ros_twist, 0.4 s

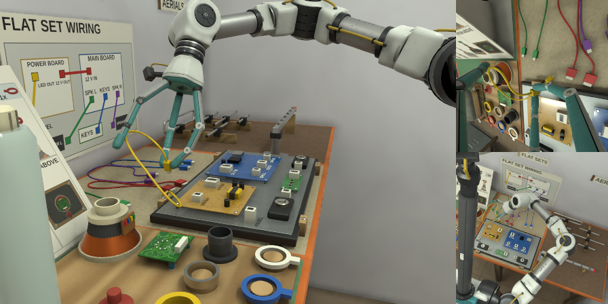R 647 98 833, 2 51 -86, -50 -74 -45, 69, tips 0 -96 198, 7 4 202, -12 14 202. Base. Camera 321 669 1042, 32 -90 -29, -94 -33 1

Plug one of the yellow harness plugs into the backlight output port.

twist: {linear: {x: 0.068, y: -0.017, z: -0.037}, angular: {x: -0.49, y: 0.17, z: -0.59}}
gripper: {position: 0.054}
thumb: {thumb_x: 0.000, thumb_y: 0.000, thumb_z: 0.000}
index: {index_x: 0.000, index_y: 0.000, index_z: 0.000}
middle: {middle_x: 0.000, middle_y: 0.000, middle_z: 0.000}
cmd_vel: {linear: {x: 0.000, y: 0.000}, angular: {z: 0.000}}
